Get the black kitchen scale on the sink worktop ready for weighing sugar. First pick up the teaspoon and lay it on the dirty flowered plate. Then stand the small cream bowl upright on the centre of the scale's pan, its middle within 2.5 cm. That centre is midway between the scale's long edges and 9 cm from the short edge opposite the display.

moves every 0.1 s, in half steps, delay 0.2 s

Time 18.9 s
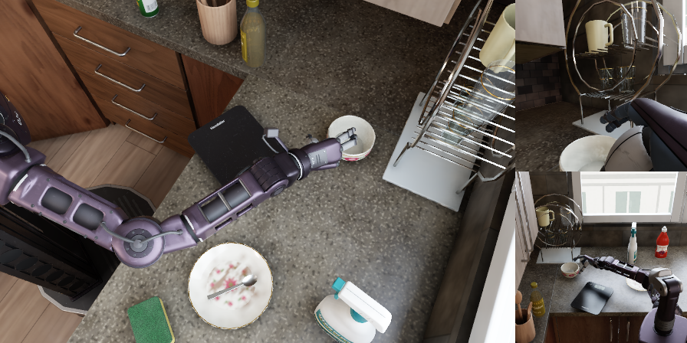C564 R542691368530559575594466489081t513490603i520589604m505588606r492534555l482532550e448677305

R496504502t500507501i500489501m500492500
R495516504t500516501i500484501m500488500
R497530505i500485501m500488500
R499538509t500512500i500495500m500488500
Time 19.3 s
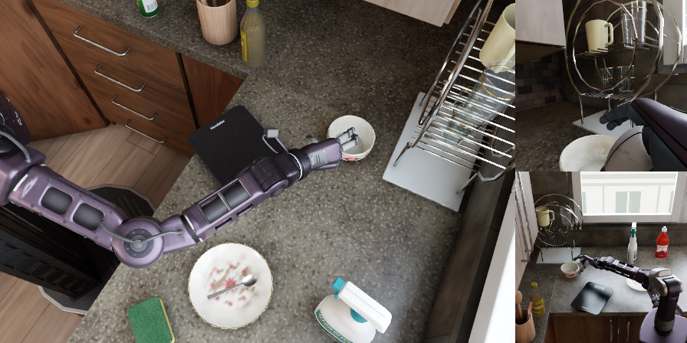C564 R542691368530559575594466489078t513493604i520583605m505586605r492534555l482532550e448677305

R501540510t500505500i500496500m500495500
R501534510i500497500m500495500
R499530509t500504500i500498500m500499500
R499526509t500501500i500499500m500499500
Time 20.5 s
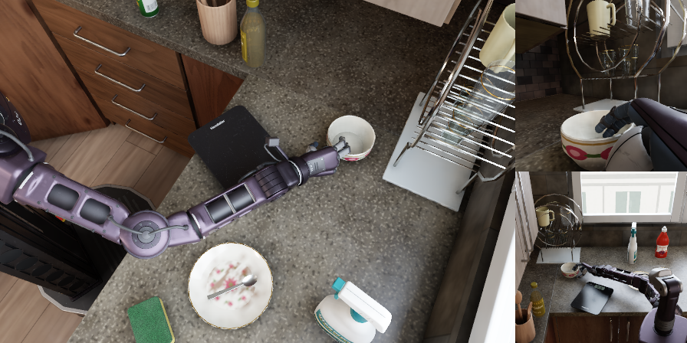C564 R543705370530559575594466489046t513510605i520569605m505569605r492534555l482532550e448681310

Rt500504500i500495500m500495500
Rt500504500i500495500m500495500
R496498502t500504500i500495500m500495500
Rt500504500i500495500m500495500
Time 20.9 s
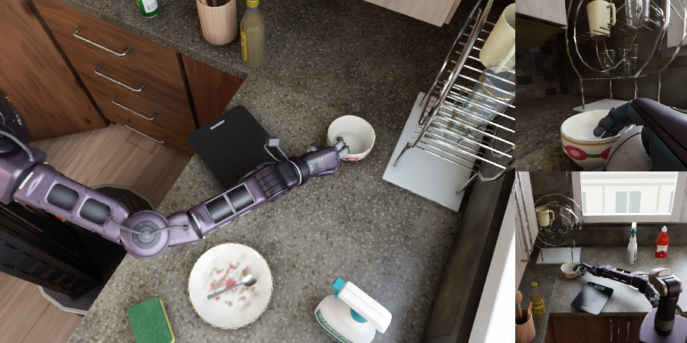C564 R543705370530559575594466489035t513515605i520563605m505562605r492534555l482532550e448681310

Rt500504500i500495500m500495500
Rt500505500i500495500m500495500
Rt500505500i500495500m500495500
Rt500505500i500495500m500495500
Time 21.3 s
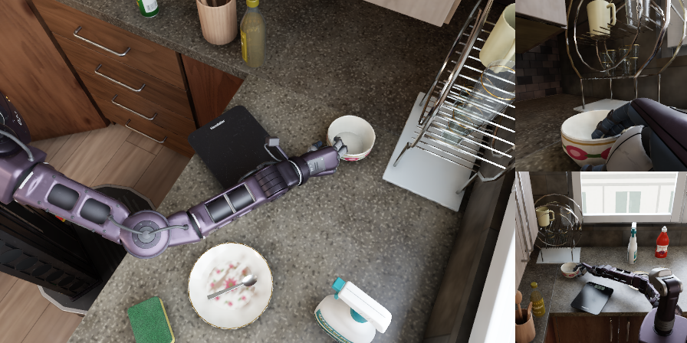C564 R543705370530559575594466489024t513520605i520557605m505556605r492534555l482532550e448681310

Rt500505500i500495500m500495500
Rt500505500i500495500m500495500
Rt500505500i500495500m500495500
Rt500505500i500494500m500494500
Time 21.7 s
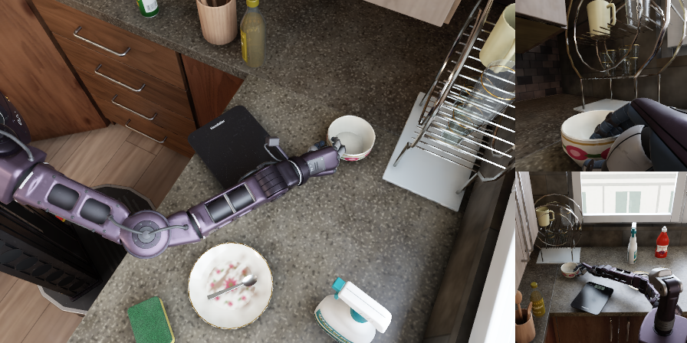C564 R543705370530559575594466489013t513525605i520551605m505551606r492534555l482532550e448681310

Rt500505500i500494500m500494500
Rt500505500i500494500m500494500
hold
R497490501t500510496i498495497m500497497
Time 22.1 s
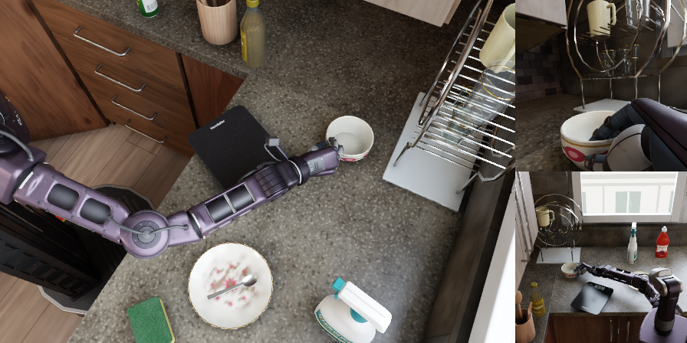C564 R543704370530559575594466489002t513530605i520546606m505544606r492534555l482532550e448681310

R496480500t502521490i497489494m499492494r500500498l501501498
R492462502t504531483i496485491m499488491
R486446504t504529485r500500497
R485444503t503527486i496483492m500489494l500500498
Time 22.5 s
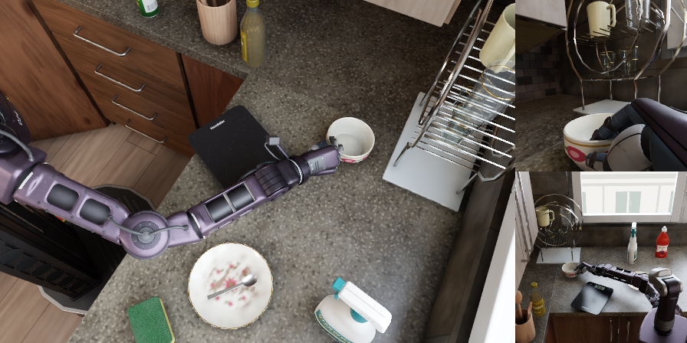C564 R543701370530560575594467490000t514533604i520546605m504542604r492534554l482533549e448680309

R488452500r499500498
R490472501t502526486r499500498l500500498
R495484501
Rr500500498l500501498
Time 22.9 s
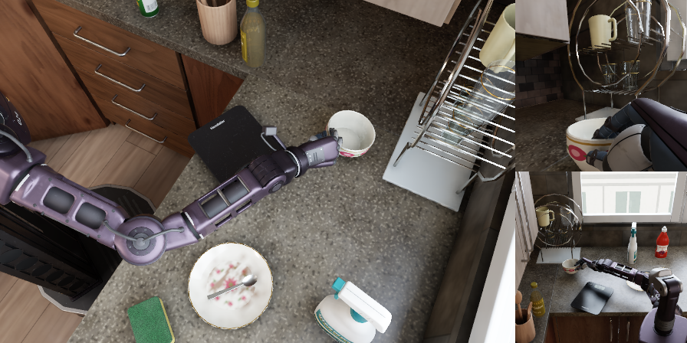C564 R541693371530560575594467489000t514533604i519546606m504541604r492534551l482533547e448678307

hold
hold
R481498501499496497500i496482491r500501498l500501498
R464498498500492496500
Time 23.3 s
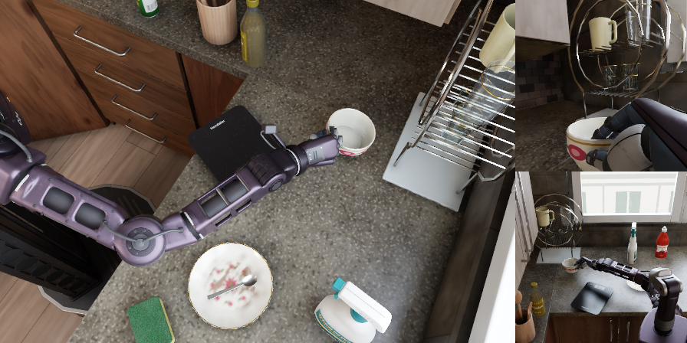C564 R541692371530560575594467489000t514533604i520546606m504541604r492534550l482534545e448678307

R439496495502486497500
R417496491502480497500
R397496491501476498500t501526486m500490494r500501499
R385496491502472497500
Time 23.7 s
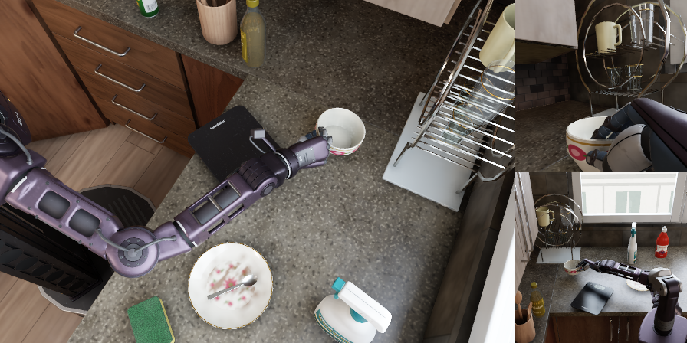C564 R531692369524559577594465497000t514533604i520546606m504541604r492535548l482535543e443676297

R379496493502472497500
R377496494502472497500m498491495
R376496495501470498500
R376496495501470498500
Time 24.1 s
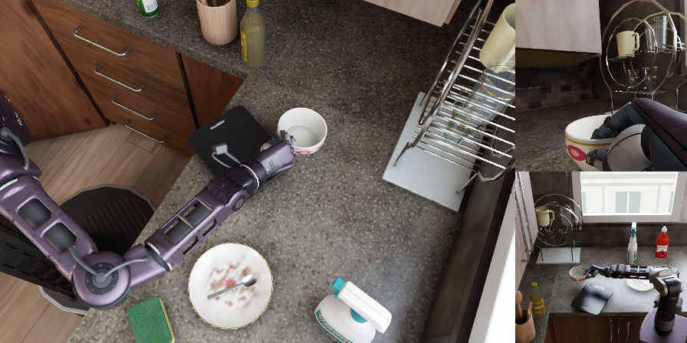C564 R508692367511557581592463514000t514533604i520545605m507541604r492536547l482535543e435665283

R378498495502472497500
R384502493502474497500
R410518496501478498500
R439536497501484498500
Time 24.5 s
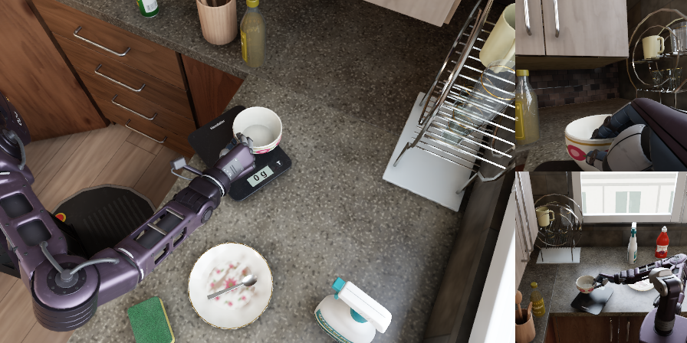C564 R485692365497557582587461530000t514533604i520545605m507541604r492536547l482535543e430644278

R468542500
R488536500
R497518501
R499506502
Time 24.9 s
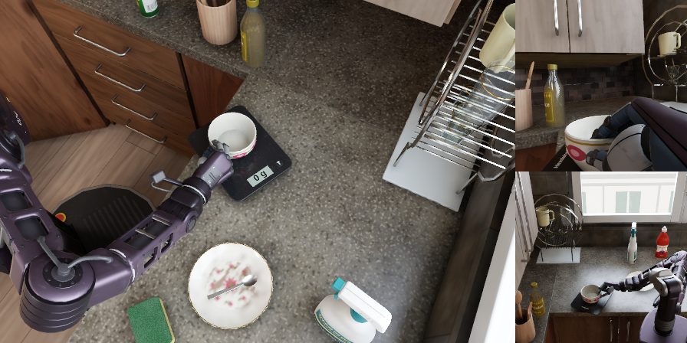C564 R477699365491556582584460536000t514533604i520545605m507541604r492536547l482535543e431645278

hold
hold
hold
hold
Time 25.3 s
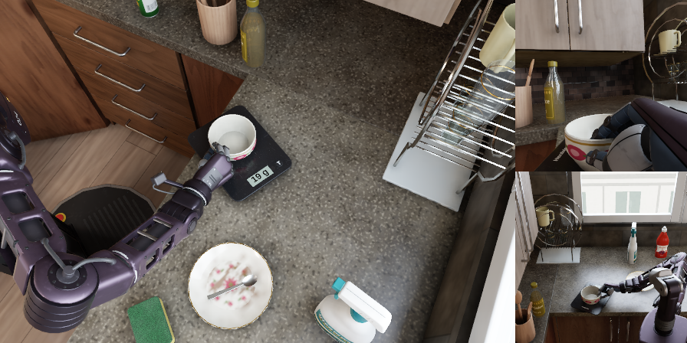C564 R477700365491556582584460536000t514533604i520545605m507541604r492536547l482535543e431646278

hold
R499498502
hold
hold
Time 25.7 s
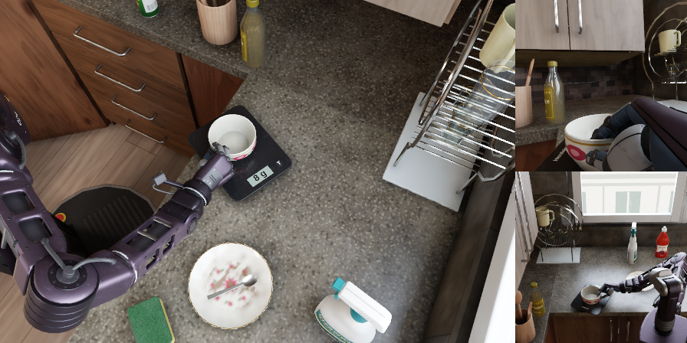C564 R477700365491556582584460536000t514533604i520545605m507541604r492536547l482535543e431646278

Rt499514494i498491496m498496497
R498500503t500501500i500499500m500499500
Rt500498500i500502500m501502500
Rt500496500i500504500m501504500
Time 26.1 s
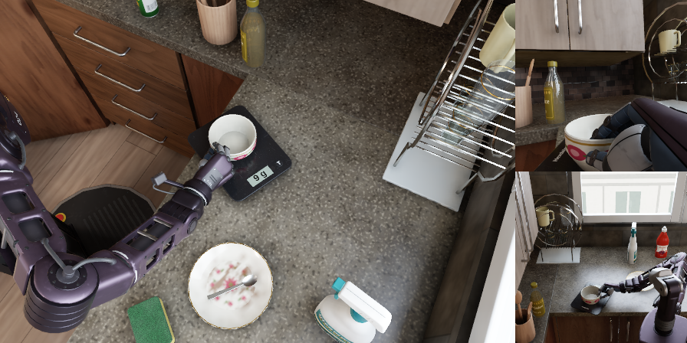C564 R477700365491556582584460536000t514532604i521546606m506542604r492536547l482535543e431646278

R499498502t499490500i500510500m501514500r500500501l500500501
Rt499476500i500520500m501525500r500498503l500500503
Rt499479500i500521499m499524500r500499505l500499503
Rt499486500i499515499m498516500r500499503l501498505
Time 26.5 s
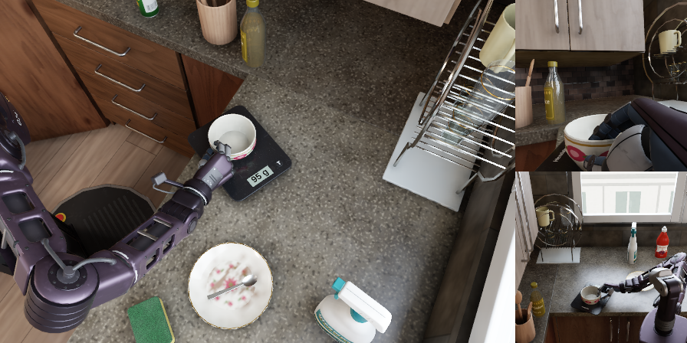C564 R477700365491556582584460536021t513522604i521556606m508555605r492535548l482535544e431646278

Rr500500502l501498503
Rr500500502
Rl500500502
Rr500500502
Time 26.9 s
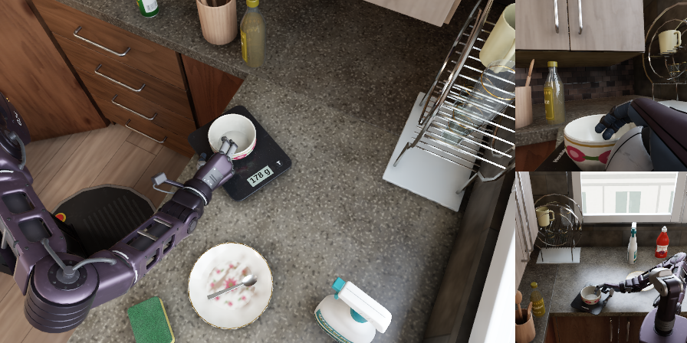C564 R477700365492556582584460536050t513508604i520570605m506570605r492534552l482533548e431646278

R501490498
R502474492r500500502
R501454482
R496440470
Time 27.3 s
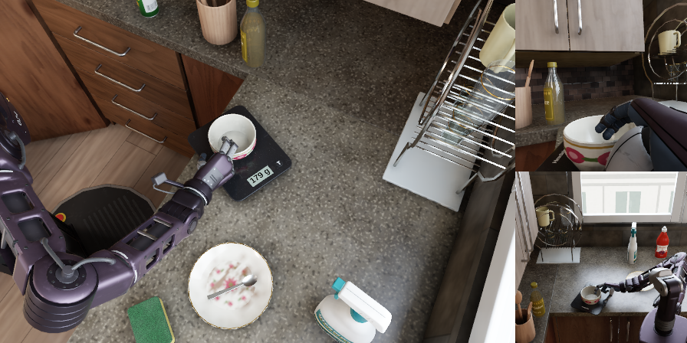C564 R478698364492556582584460536050t512508604i520570605m506570605r492534554l482533550e430644278

R484432456
R468434443
R461444443
R468460456
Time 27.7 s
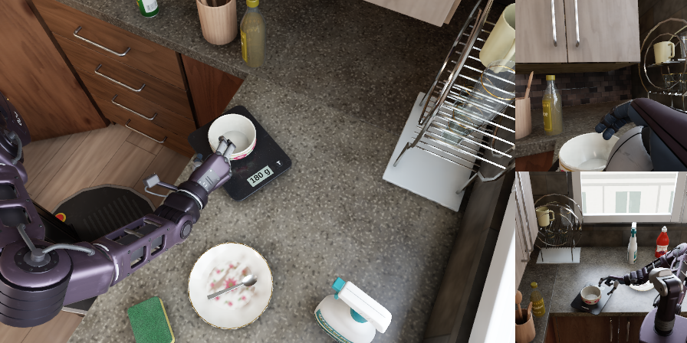C564 R476687357492556582584460536050t512508604i520570605m506570605r492534555l482533550e427631279

R480478475
R492492491499498502500
R498498499
hold
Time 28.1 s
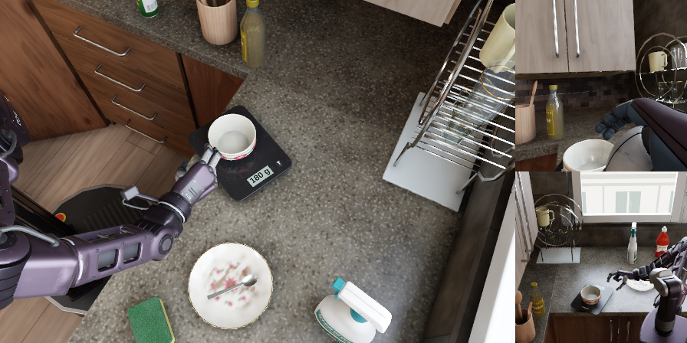C564 R470680349491556582584460536050t512508604i520570605m506570605r492534555l482533550e420616281

hold
hold
hold
hold
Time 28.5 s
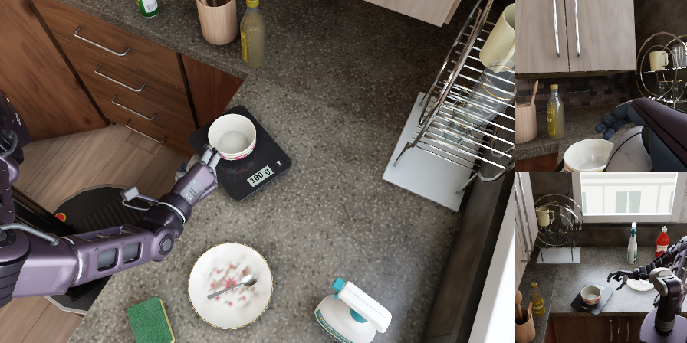C564 R470680349491557582584461536050t512508604i520570605m506570605r492534555l482533550e420616281

hold
hold
hold
hold
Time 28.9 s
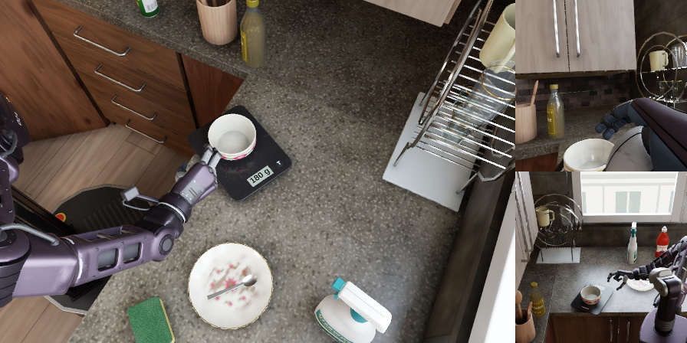C564 R470680349491557582584461536050t512508604i520570605m506570605r492534555l482533550e420616281

hold
hold
hold
hold
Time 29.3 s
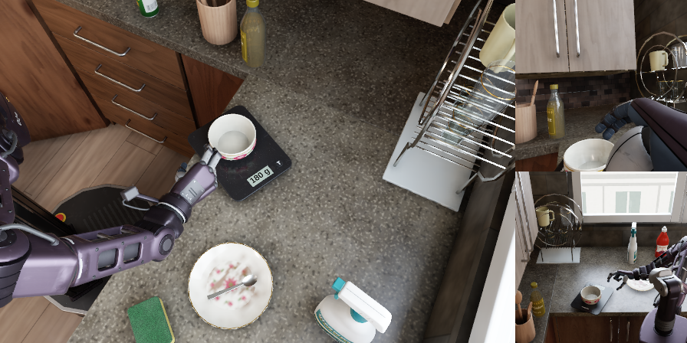C564 R470680349491557582584461536050t512508604i520570605m506570605r492534555l482533550e420616281

hold
hold
